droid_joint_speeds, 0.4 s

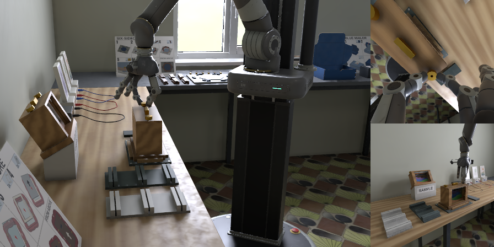R joints 26 27 -42 122 16 46 2, 262 -397 181, 0 -2 -100, -19 -98 2, 19, tips 0 -23 176, 30 112 167, 0 20 178, -30 113 166. Torso joints 778. Base. Camera 1735 383 596, -88 -36 -29, -39 92 2

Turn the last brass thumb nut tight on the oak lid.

[-0.42, 0.27, -0.54, -0.03, 0.38, 0.26, 1.54, 0.97, 0.000, 0.000, 0.000, 0.000, -0.024, 0.015, 0.000, 0.000, 0.000, 0.000, -0.022, 0.013, 0.000, 0.000, 0.000, 0.000]
